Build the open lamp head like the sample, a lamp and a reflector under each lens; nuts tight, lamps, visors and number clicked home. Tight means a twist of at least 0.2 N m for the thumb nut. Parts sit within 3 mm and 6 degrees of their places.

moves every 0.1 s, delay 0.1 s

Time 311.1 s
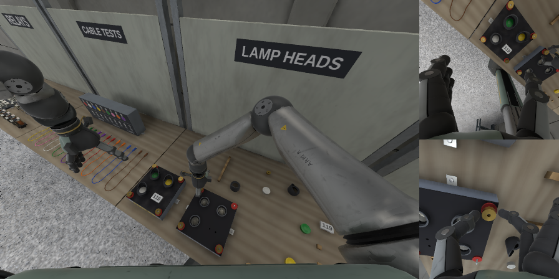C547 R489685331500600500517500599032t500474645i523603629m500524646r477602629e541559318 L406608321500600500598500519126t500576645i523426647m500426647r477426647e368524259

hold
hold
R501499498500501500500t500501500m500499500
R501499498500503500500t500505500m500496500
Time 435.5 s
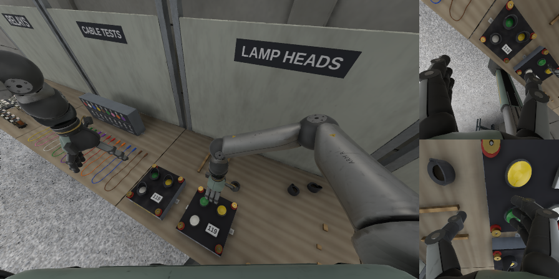C547 R512677325500600500452500412084t500448645i523547647m500550647r477547647e575572318 L405607321500600500598500519126t500576645i523426647m500426647r477426647e367524259

R547506527500516500500t500501500i500501500e533499491
R545505526500515500500t500502500
R541506523500513500500
R533508519500511500500
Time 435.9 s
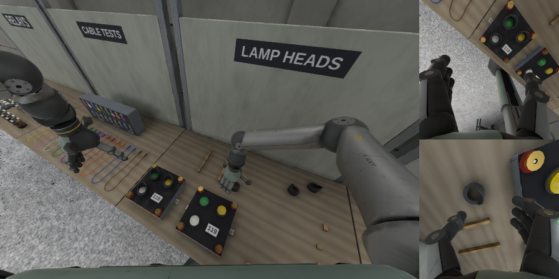C547 R534680339500600500431500428082t500449645i523547647m500549647r477548647e593572313 L405608321500600500598500519126t500576645i523426647m500426647r477426647e367524259

R519512510500507500500
R508514503
R501509499
hold
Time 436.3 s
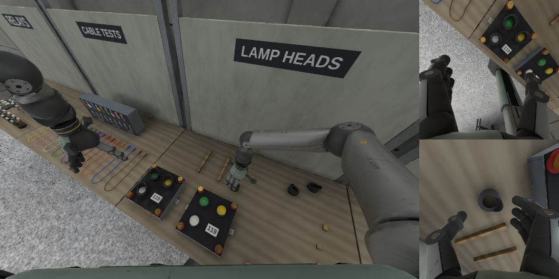C547 R539685342500600500427499432082t500450645i523547647m500549647r477548647e594575311 L405608321500600500598500519126t500576645i523426647m500426647r477426647e367524259

hold
hold
R501503500t500501500i500499500r500499500
R501509500t500505500i500495500m500496500r500496500
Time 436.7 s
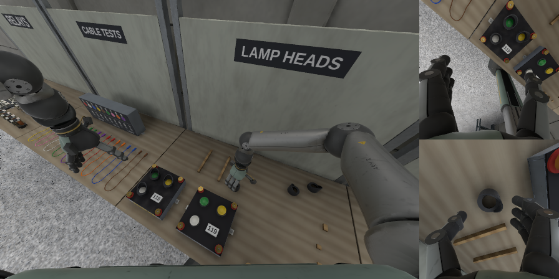C547 R539686342500600500427500432082t500450645i523547647m500549647r477548647e594575312 L405608321500600500598500519126t500576645i523426647m500426647r477426647e367524259

R500517499
R500522499i500495500r500495500
R501524498i500496500m500496500r500496500
R501521499t500502500m500496500
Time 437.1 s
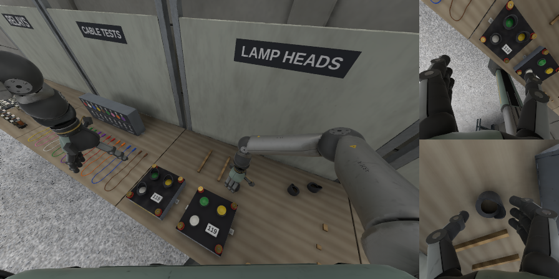C547 R538695342500600500427500432074t500454645i523542647m500545647r477543647e591580311 L405608321500600500598500519126t500576645i523426647m500426647r477426647e367524259

R501515499t500502500m500496500r500498500
R501508499t500503500
R500504499t500502500i500498500m500499500r500498500
Rt500509499i500495499m500496499r500494499
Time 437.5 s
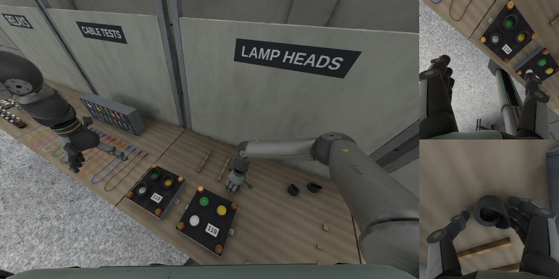C547 R539700342500600500427500432068t500456645i523541647m500542647r477541647e590583311 L405608321500600500598500519126t500576645i523426647m500426647r477426647e367524259

Rt500502500i500500499m500499500r500499500
R501499499i500502500r500501500
Rt500501500i500498500m500498500r500498500
Rt500505500i500495501m500495500r500495500
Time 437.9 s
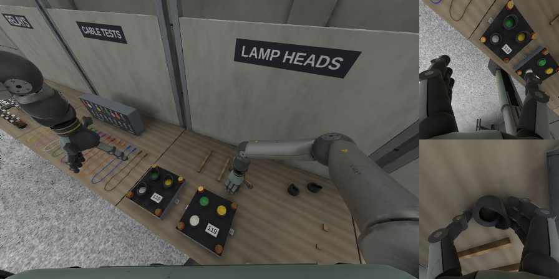C547 R538700342500600500427500432064t500459645i523540646m500540647r477539647e590583311 L405608321500600500598500519126t500576645i523426647m500426647r477426647e367524259

Ri500495500
Rt500505500i500495500m500495500r500495500
Rt500505500i500495500m500495500r500495500
Rt500500499i500495500m500499500r500495500
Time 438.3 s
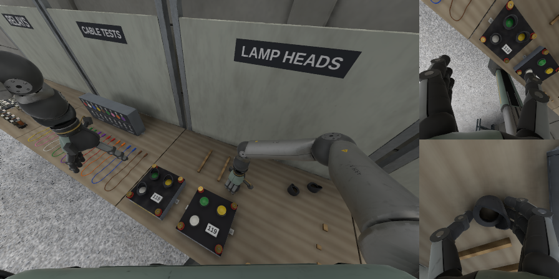C547 R538700342500600500427500432055t500463645i523534647m500536647r477534647e590583311 L405608321500600500598500519126t500576645i523426647m500426647r477426647e367524259

Ri500495500r500495500
Ri500495500r500495500
Ri500495500r500495500
Ri500495500r500495500
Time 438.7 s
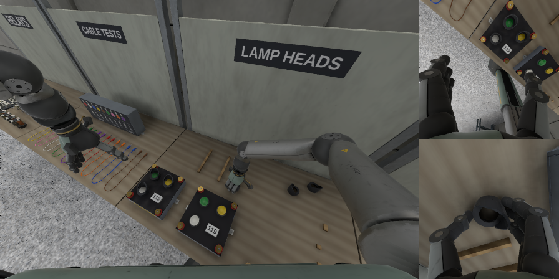C547 R538700342500600500427500432056t500462644i523528647m500536647r477527647e590583311 L405608321500600500598500519126t500576645i523426647m500426647r477426647e367524259

Rt500500501i500500499r500495500
Ri500501500r500495500
Rt500505500i500497500m500497500r500499500
Rt500514498i500493499m500493499r500495499
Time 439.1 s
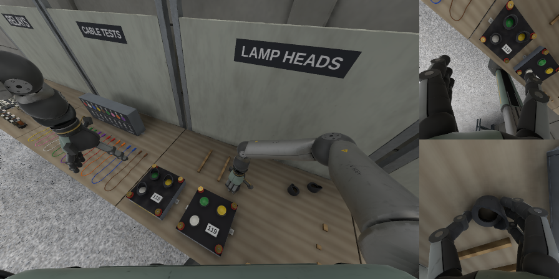C547 R538700342500600500427500432057t500461645i523528646m500536647r477524647e590583311 L405608321500600500598500519126t500576645i523426647m500426647r477426647e367524259

Rt500522495i500488497m500489498r500491497
Rt500523494m500489497r500489496
R501498499t500523494i500487497m500487497r500487496
R501494499
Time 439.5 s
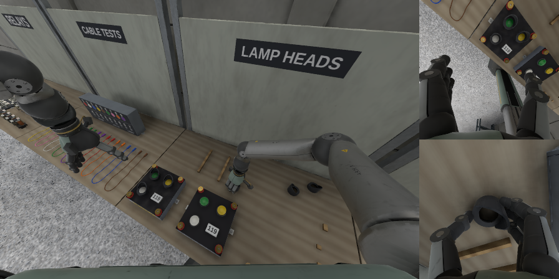C547 R538700342500600500427500432052t500464645i523526646m500534647r477524646e590583311 L405608321500600500598500519126t500576645i523426647m500426647r477426647e367524259

R501487499
R499477497500495500500
R496471495500489500500e501480505
R488475491500475500500e495479507
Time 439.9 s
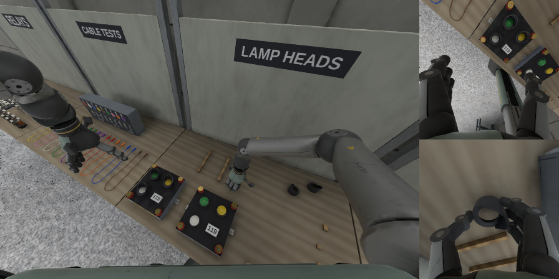C547 R537691341500600500432500426052t500464645i523526647m500534646r477524646e592578312 L405608321500600500598500519126t500576645i523426647m500426647r477426647e367524259

R481484487500461500500e488482508
R477488484500454500500
R476489484500452500500
R476489484500451500500
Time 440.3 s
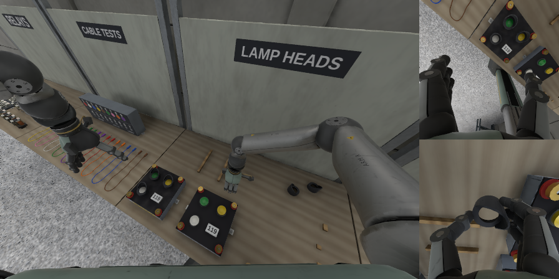C547 R529686336500600500481500402052t500464645i523526647m500534646r477524646e588572315 L405608321500600500598500519126t500576645i523426647m500426647r477426647e367524259

R477489484500451500500
R476489483499450500500e473482508
R476489483499450500500e472481507
R476488485500451501500e475483505
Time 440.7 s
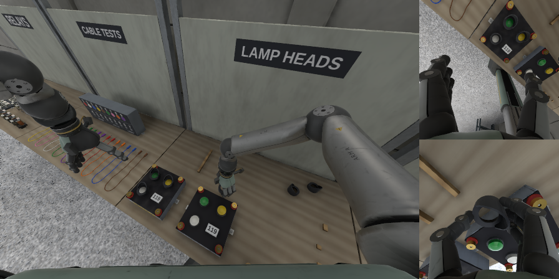C547 R517681329500600500561500420052t500464645i523526647m500534646r477524646e575563319 L405608321500600500598500519126t500576645i523426647m500426647r477426647e367524259

R477488484500451501500e474482504
R478489484500452500500
R477489484500451500500
R477489485500452501500
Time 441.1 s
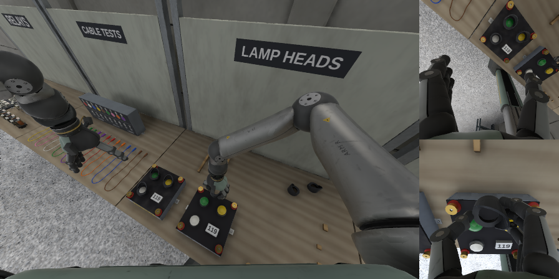C547 R508676323500600500596500473052t500464645i523526647m500534646r477524646e566557320 L405608321500600500598500519126t500576645i523426647m500426647r477426647e367524259

R476489485500451501500
R478491485500453500500
R480496486500458500500
R488508491500474500500e483505499
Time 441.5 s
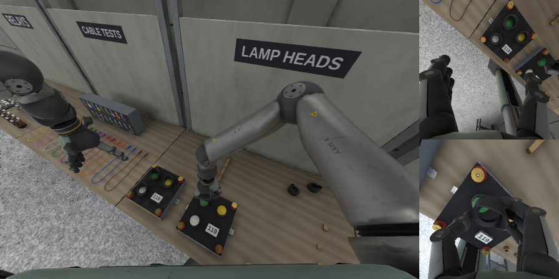C547 R497673317500600500590500543052t500464645i523526647m500534646r477524646e554551320 L405608321500600500598500519126t500576645i523426647m500426647r477426647e367524259

R496517496500491500500e495520501
R501513499e501519501
hold
R502500499
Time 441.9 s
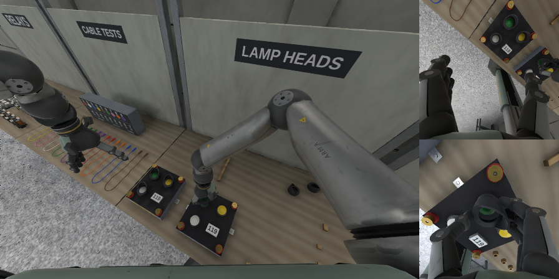C547 R495677315500600500583500556052t500464645i523526647m500534646r477524646e550555319 L406607321500600500598500519126t500576645i523426647m500426647r477426647e367524259

R501499498
hold
hold
R499501497
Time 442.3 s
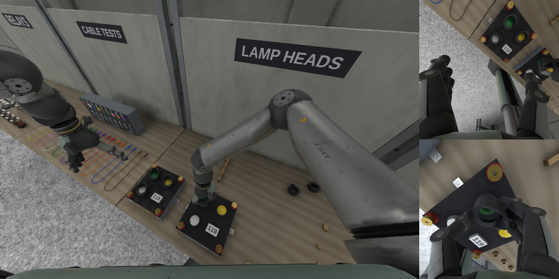C547 R495677315500600500583500556052t500464645i523526647m500534646r477524646e550555320 L405607321500600500598500519126t500576645i523426647m500426647r477426647e367524259

R498504496500501500500
R499510496e500515500 Le501499503
R500515498e503523500
R501515499e504521500
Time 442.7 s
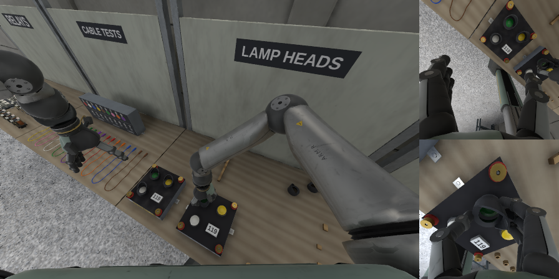C547 R494681314500600500583500556052t500464645i523526647m500534646r477524646e550559320 L405608321500600500598500519126t500576645i523426647m500426647r477426647e367524259

R501511499e499512499
R501505499
hold
hold
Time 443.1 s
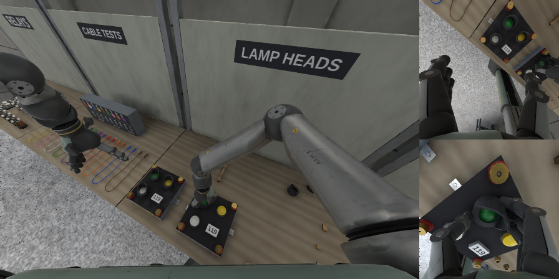C547 R494686315500600500583500556052t500464645i523526647m500534646r477524646e550565319 L405609321500600500598500519126t500576645i523426647m500426647r477426647e367525260

hold
Rt500527492i500485496m500485498r500486496
Rt500539484i500478493m500478495r500479493
R500504498t500541482i500477492m500477494r500478492
R500507498t500541482i500476492m500476494r500477492
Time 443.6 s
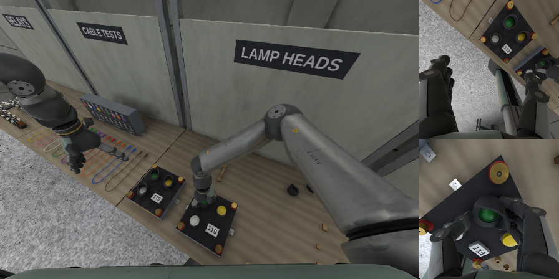C547 R494686315500600500583500556051t500465644i523525646m500534646r477524646e550565319 L405609321500600500598500519126t500576645i523426647m500426647r477426647e367525260

R501509499
R501512499e503517499
R501515499e505520499
R501517499e505518499
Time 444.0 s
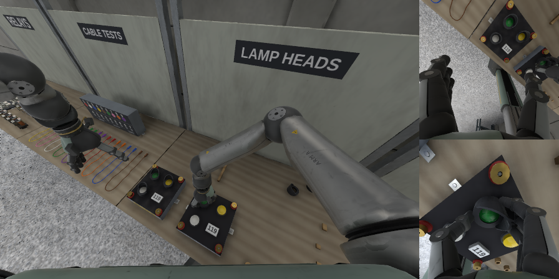C546 R494686316500600501583499555050t500466644i523525646m500534646r477524646e550567320 L405608321500600500598500519126t500576645i523426647m500426647r477426647e367524261

R500516499499500501500
R500516499
hold
hold
R500511498
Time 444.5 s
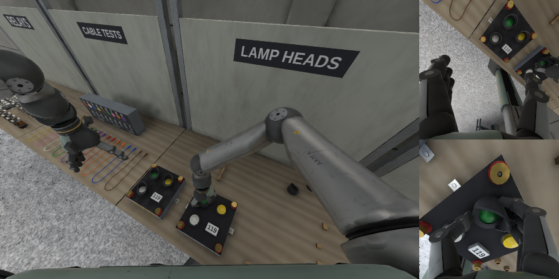C546 R494685316501600501583499556050t500465643i523525646m500534646r477523646e551568321 L405607322500600500598500519126t500576645i523426647m500426647r477426647e367524261

R500506498
R500501499
R500497499
R500497498
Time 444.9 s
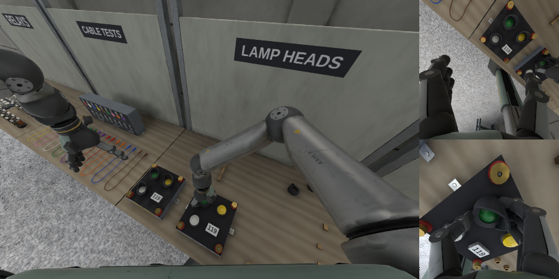C547 R494685315501600500583499556050t500465643i523525646m500534646r477524646e551567320 L405607321500600500598500519126t500576645i523426647m500426647r477426647e367524260

hold
hold
hold
R500497499t500532490i500482495m500482497r500482495
Rt500511498i500494499m500494499r500494499
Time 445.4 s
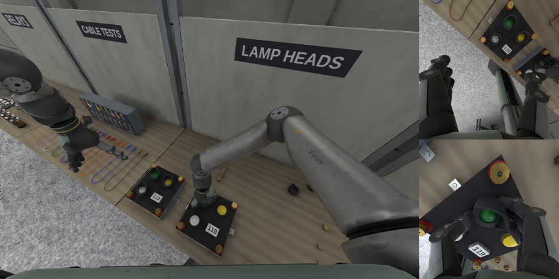C547 R494685314501600501583499556051t500465644i523526647m500534646r477524647e552567319 L405607321500600500598500519126t500576645i523426647m500426647r477426647e367524259

Rt500499500i500501500m500501500r500500499
R500497499r500500499
Rr500500499
R501498499t500499500i500500499m500500499r500500499
Rt500497500i500502500m500502500r500502500
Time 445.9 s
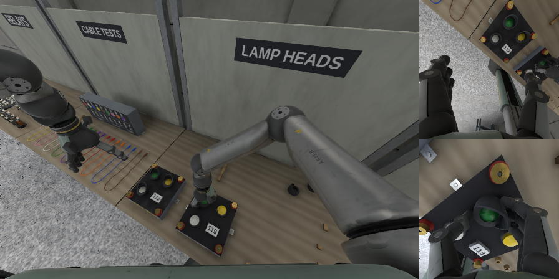C547 R494684314500600500583500555056t500463644i523528647m500536646r477527646e552566319 L405607321500600500598500519126t500576645i523426647m500426647r477426647e367524259

Rt500493500i500508499m500506500r500508500
Rt500490500i500517499m500510500r500517500
R501498499t500488501i500518500m500511500r500521500
R502491499t500489501m500510500r500515500
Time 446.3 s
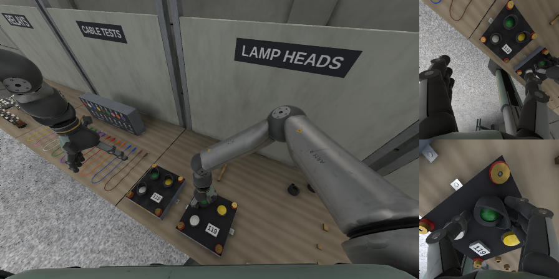C547 R494684314500600500583500555072t500455644i523542646m500545646r477541647e553566320 L405607321500600500598500519126t500576645i523426647m500426647r477426647e367524259

R502480499t500494501m500505500
R502466499500501500500m500501500r500502500
R505457500500502500500t500501500m500499500
R519461502500509500500
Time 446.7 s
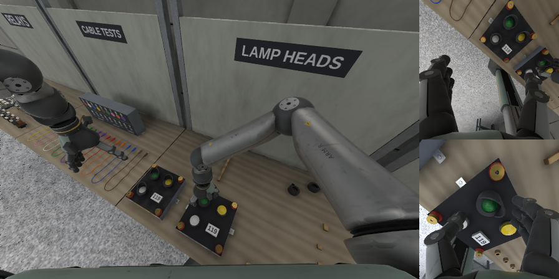C547 R495670315499600500584500554083t500449645i523548647m500549646r477548647e556557320 L406607321500600500598500519126t500576645i523426647m500426647r477426647e367524259

R534471504500516500500t500501500m500499500
R545487507500521500500m500499500
R551501508499525500500
R553508508499526500500
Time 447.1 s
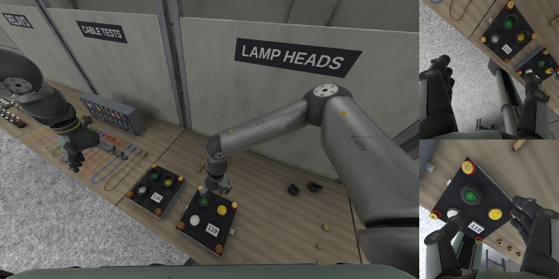C547 R512664318499600500596501527081t500450645i523548647m500549646r477548647e575553319 L406607321500600500598500519126t500576645i523426647m500426647r477426647e367524259

R553508508500526499500
R551507507500525499500
R550507507500525500500e545504483
R551508507500525500500e542502481
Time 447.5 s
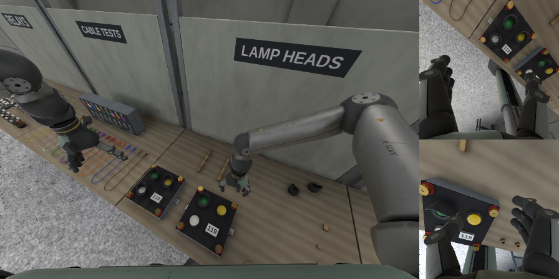C547 R532667321500600500600500493081t500450645i523548647m500549646r477548647e591555314 L405607321500600500598500519126t500576645i523426647m500426647r477426647e367524259

R552508508500525500500
R552508508500526500500
R552507508500526500500
R551507508500525499500e535512472 Le502498503
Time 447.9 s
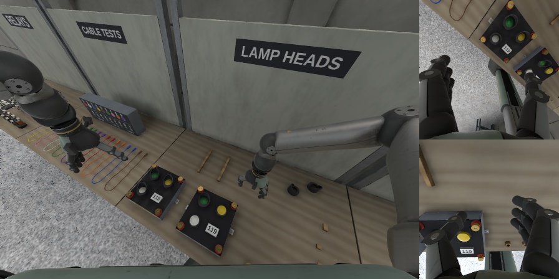C547 R554671325499600500589501455081t500450645i523548647m500549646r477548647e610557304 L405608321500600500598500519126t500576645i523426647m500426647r477426647e367525259

R550507508500525499500
R551508508500526500500
R552507509501526500500
R552507508500525499500
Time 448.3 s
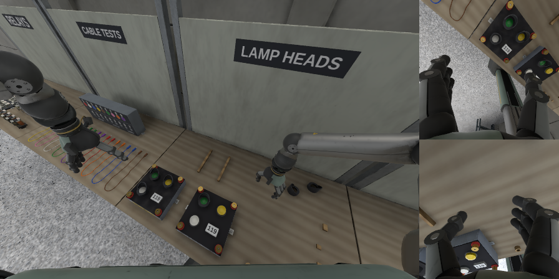C547 R576675329499600500566500425081t500450645i523548647m500549646r477548647e624561292 L405608321500600500598500519126t500576645i523426647m500426647r477426647e366524259

R552507509500525499500
R550507509500525500500
R550507508500525500500
R550507508501525499500
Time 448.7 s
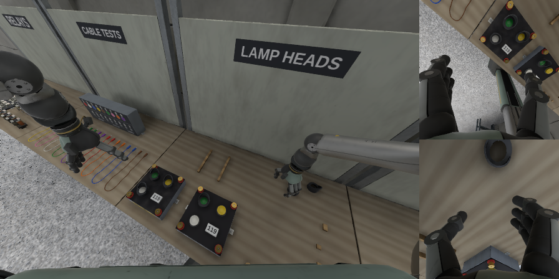C547 R602678333499600499528500404081t500450645i523548647m500549646r477548647e632564281 L405608321500600500598500519126t500576645i523426647m500426647r477426647e366524259

R549507508501525499500e504502494
R546507507500523500500
R539506507500520500500
R524510503500512499500
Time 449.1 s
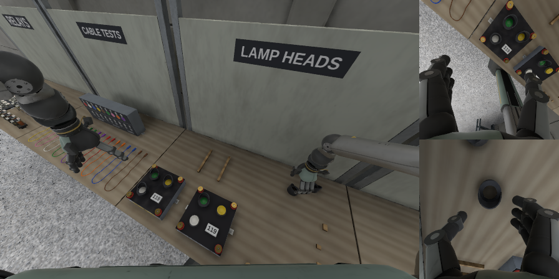C547 R622682337499600500493500400081t500450645i523548647m500549646r477548647e634565278 L405608321500600500598500519126t500576645i523426647m500426647r477426647e366524260

R509513501501505499500
R501509500
R499502499500500500500
hold
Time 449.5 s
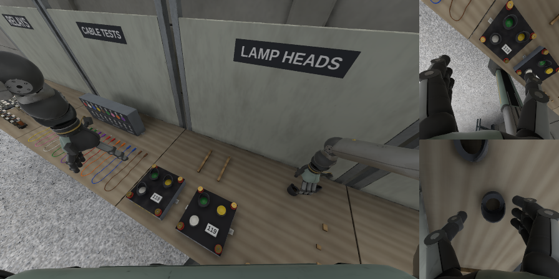C547 R625686337500600500489500401081t500450645i523548647m500549646r477548647e633567279 L405608321500600500598500519126t500576645i523426647m500426647r477426647e366524259

hold
R500499499
hold
hold
R499499499
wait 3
R497500497t500503500i500496500m500496500r500497500
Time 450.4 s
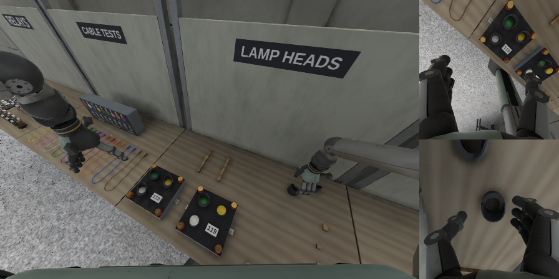C547 R624686337499600500489500401081t500450645i523548647m500549646r477548647e633567279 L405608321500600500598500519126t500576645i523426647m500426647r477426647e366524259

R494503494t500505500i500495500m500495500r500495500
R494511494i500495500m500495500
R496518495i500495500m500495500r500495500
R498524497t500502500r500496500
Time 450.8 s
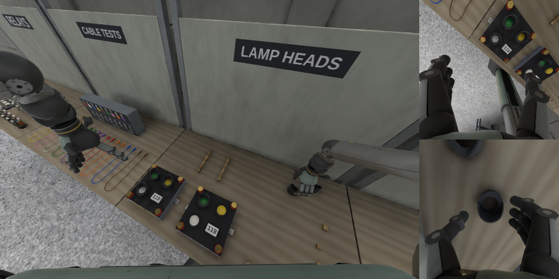C547 R622691336499600500489500401072t500454645i523543647m500543646r477544647e632570280 L405608321500600500598500519126t500576645i523426647m500426647r477426647e366524260

R500525499t500502500
R499520499t500499500i500499500m500499500r500499500
R500512499t500506500i500497500m500497500r500497500
R500505499t500501500i500499500m500499500r500499500
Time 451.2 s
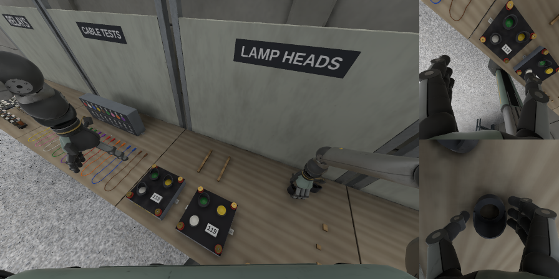C547 R622699336499600500489500401069t500455645i523541647m500541646r477541647e630574282 L405608321500600500598500519126t500576645i523426647m500426647r477426647e366524259

Rt500504500i500498500m500498500r500498500
Rt500501500i500501500m500501500r500501500
hold
Rt500502500i500498500m500498500r500498500
Rt500505500i500495500m500495500r500495500
hold
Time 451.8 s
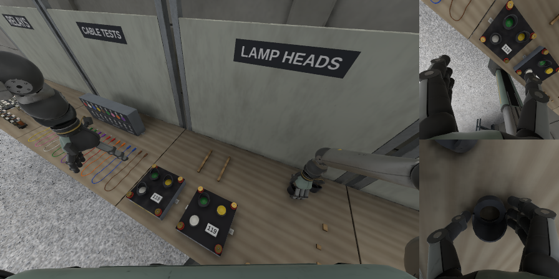C547 R622700336499600500489500401065t500458645i523540647m500540646r477540647e630575283 L405608321500600500598500519126t500576645i523426647m500426647r477426647e366524260

Rt500505500i500495500m500495500r500495500
Rt500505500i500495500m500495500r500495500
Rt500505500i500495500m500495500r500495500
Rt500499500i500495500m500501500r500495500
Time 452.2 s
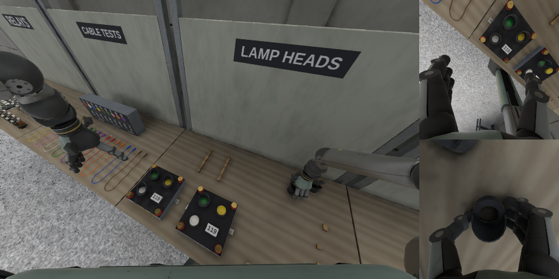C547 R622700336499600500489500401055t500463645i523533647m500535647r477534647e630575282 L405608321500600500598500519126t500576645i523426647m500426647r477426647e366524259

Rt500499500i500495500r500495500
Ri500495500r500495500
Ri500495500r500495500
Ri500495500r500495500
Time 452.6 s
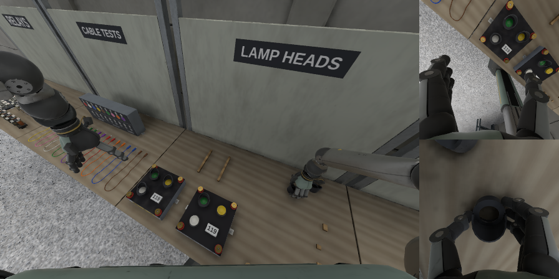C547 R622700336499600500489500401057t500462645i523528647m500537647r477528647e630575282 L405608321500600500598500519126t500576645i523426647m500426647r477426647e366524259

Ri500500499r500495500
Ri500501500r500495500
Rt500505499i500497499m500498499r500498499
Rt500514498i500492499m500493499r500495498
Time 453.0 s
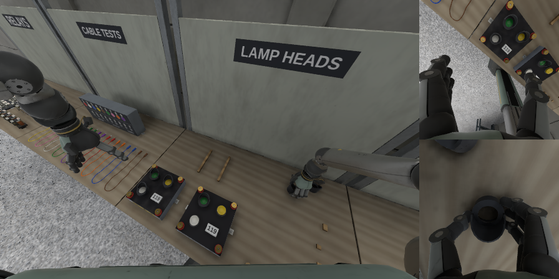C547 R622700336499600500489500401058t500461645i523527647m500537647r477525647e630575282 L405608321500600500598500519126t500576645i523426647m500426647r477426647e366524259

Rt500522495i500488497m500490498r500491497
R499498499t500523495i500488497m500490499r500489497
R499493499i500487497m500489499r500487497
R498486498500501500500i500486497
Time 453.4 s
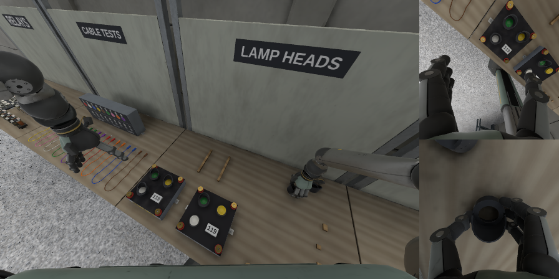C547 R622700336499600500489500401052t500464645i523526647m500534646r477525646e630575282 L405608321500600500598500519126t500576645i523426647m500426647r477426647e366524259

R489478495500504500500m500488498
R477474492500508500500
R464478488500514500500e504490496
R454485485500518500500e500496501
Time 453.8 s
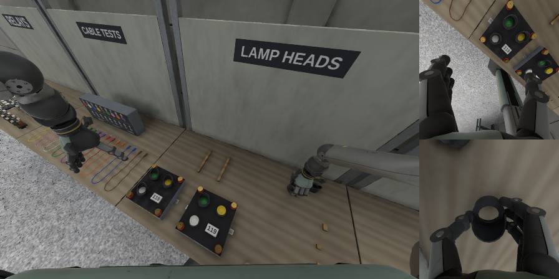C547 R617692334499600500483500402052t500464645i523526647m500534646r477524647e632571279 L405608321500600500598500519126t500576645i523426647m500426647r477426647e366524259

R451489485500519500500e497500505
R449490484500519500500e494502509
R451490484499519500500
R450490484499519500500
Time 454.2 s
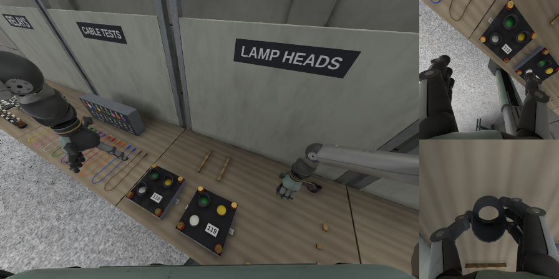C547 R594686327500600501453500412052t500464645i523526647m500534646r477524647e632570281 L405608321500600500598500519126t500576645i523426647m500426647r477426647e367524260

R450490484500519500500
R450489484500520500500
R451489484500520500500
R451490484500519500500e477505525
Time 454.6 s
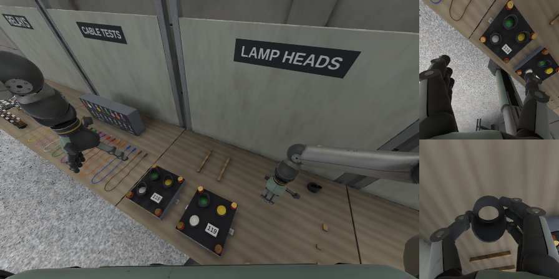C547 R572681321500600500430500429052t500464645i523526647m500534646r477524647e625572289 L405608321500600500598500519126t500576645i523426647m500426647r477426647e366524260

R451490485500519500500e474504527
R450489485500520500500e469506528
R451490484499520501500e467507526
R451490484500519501500e464506526
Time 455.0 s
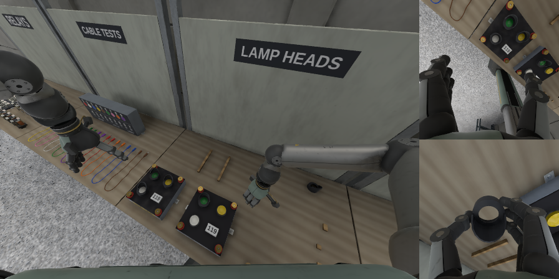C547 R550677314500600500412500452052t500464645i523526647m500534646r477524647e613575300 L405608321500600500598500519126t500576645i523426647m500426647r477426647e367524259

R451490484500519500500e456498530
R451489484500520500500e451489531
R451489485500520500500e448487528
R452490485500519500500e445485524
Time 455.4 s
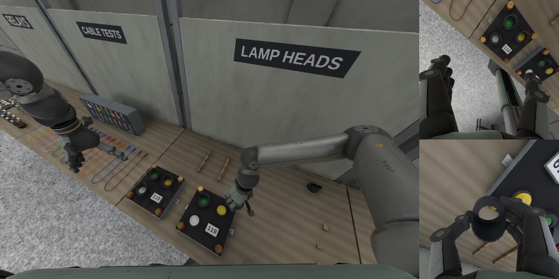C547 R531673309499600500403500475052t500464645i523526647m500534646r477524647e598573310 L405608321500600500598500519126t500576645i523426647m500426647r477426647e367524259

R452490484499520500500e443488519
R452490484500520500500e444486515
R451489484500520501500e444487510
R453489485500519500500e443485505
